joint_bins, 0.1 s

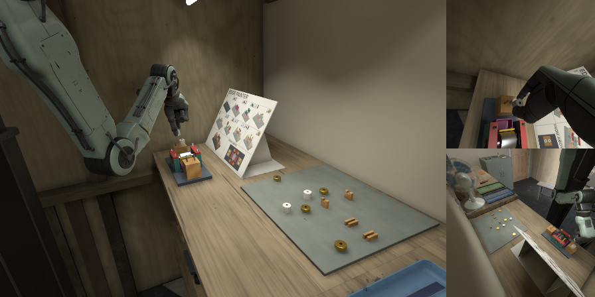R joints -66 14 112 7 -90 -11, 265 516 977, 1 -1 -100, 19 98 -1, 7, tips 19 36 148, 22 71 150, 8 54 76, -13 52 67. Torso joints 711. Base. Camera 383 -501 1277, 6 93 -37, 99 -9 -7

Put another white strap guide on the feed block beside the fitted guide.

126 128 124 128 131 127 0 128 128 128 128 128 128 128 128 128 128 128 128 128 128 128 128
